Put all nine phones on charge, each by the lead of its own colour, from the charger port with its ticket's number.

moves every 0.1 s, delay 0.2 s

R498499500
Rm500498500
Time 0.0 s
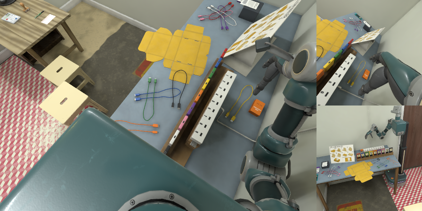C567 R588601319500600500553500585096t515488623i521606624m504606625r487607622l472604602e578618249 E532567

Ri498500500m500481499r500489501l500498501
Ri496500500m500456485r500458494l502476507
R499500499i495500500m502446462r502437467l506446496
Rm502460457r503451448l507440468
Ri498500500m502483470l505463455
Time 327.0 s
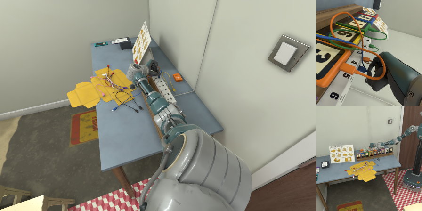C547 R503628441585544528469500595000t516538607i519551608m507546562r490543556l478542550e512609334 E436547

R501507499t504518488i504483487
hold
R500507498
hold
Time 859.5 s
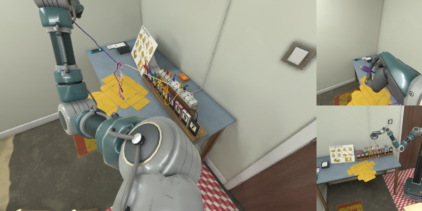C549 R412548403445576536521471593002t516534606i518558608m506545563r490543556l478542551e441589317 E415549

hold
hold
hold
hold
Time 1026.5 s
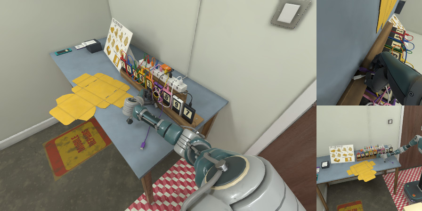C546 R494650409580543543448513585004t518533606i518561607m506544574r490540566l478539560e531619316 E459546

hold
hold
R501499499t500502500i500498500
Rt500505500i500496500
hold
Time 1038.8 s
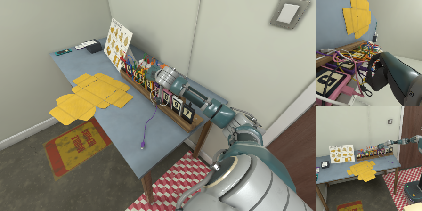C546 R502614413534558574409500542000t517539606i522553607m506545563r490543556l478542551e571600320 E459546

R500505497499500499500
hold
hold
hold
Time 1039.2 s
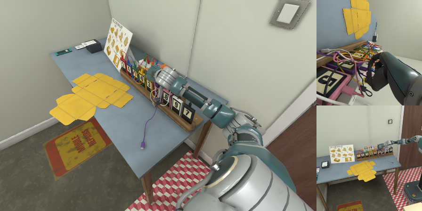C546 R502614413534558574409500542000t517539606i522553607m506545563r490543556l478542551e571600320 E459546

R501506497
R501506498
hold
hold
R501506497
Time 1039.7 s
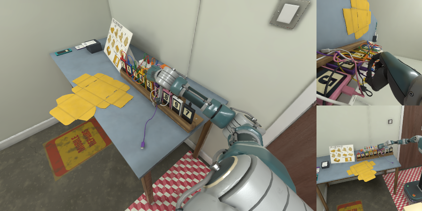C546 R502614413534558574409500542000t517539605i522553607m506545563r490543556l478542551e571600320 E459546

R501507497
hold
hold
R500507497499500498500
hold
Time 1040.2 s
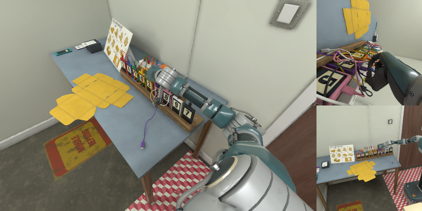C546 R502614413534558574409500542000t517539605i522553607m506545563r490543556l478542551e571601320 E459546

hold
hold
R502508498
hold
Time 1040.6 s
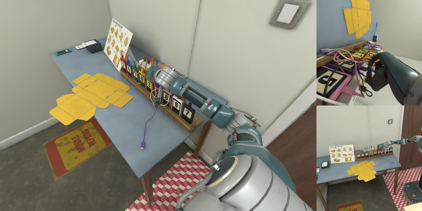C546 R502614413535558574409501542000t517539605i522553607m506545563r490543556l478542551e571601320 E459546

R502508497
hold
R501509496
hold
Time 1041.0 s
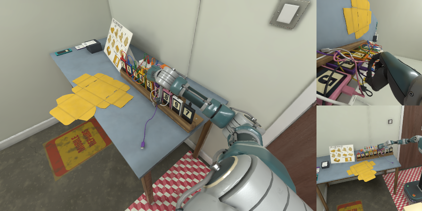C546 R502614413534558574409501542000t517539605i522553607m506545563r490543556l478542551e571600320 E459546

R501510497
hold
hold
R501510496
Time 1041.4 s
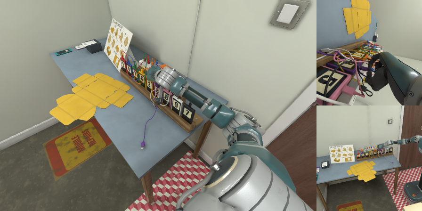C546 R502614413534558574409500542000t517539605i522553607m506545563r490543556l478542551e571601320 E459546

hold
hold
hold
R501509496
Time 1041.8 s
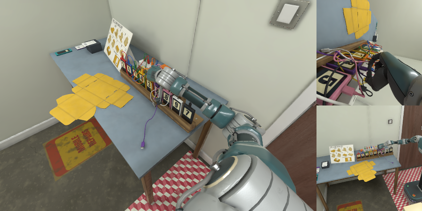C546 R502614413534558574409500542000t517539605i522553607m506545563r490543556l478542551e571601320 E459546

R501509495
hold
R501510495
R501510495
hold
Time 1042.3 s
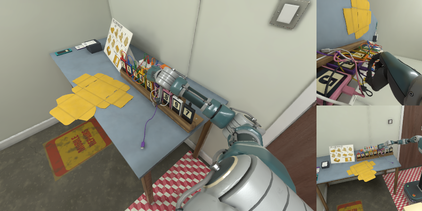C546 R502614413534558574409500542000t517539605i522553607m506545563r490543556l478542551e571601320 E459546

hold
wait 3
R502511496
hold
hold
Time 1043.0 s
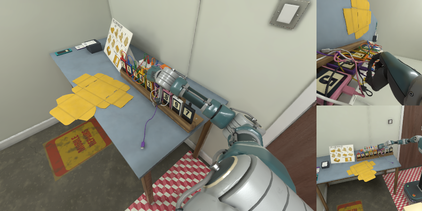C546 R502614413534558574409500542000t517539605i522553607m506545563r490543556l478542551e571601320 E459546

R501510496
hold
R502511496
hold
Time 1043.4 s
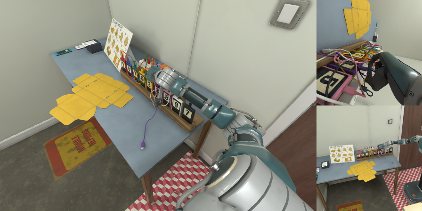C546 R502614413534558574409500542000t518540605i522553607m506545563r490543556l478542551e572601320 E459546

hold
R502508497
R502505497
R502503497
R502501497
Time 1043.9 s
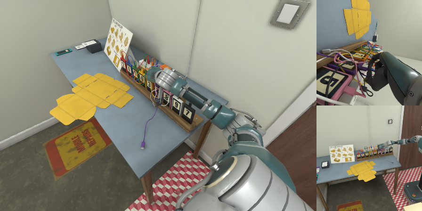C546 R502614413534558574409500542000t518540605i522553607m506545563r490543556l478542551e572601320 E459546

R501501497
hold
Rt501507496
hold
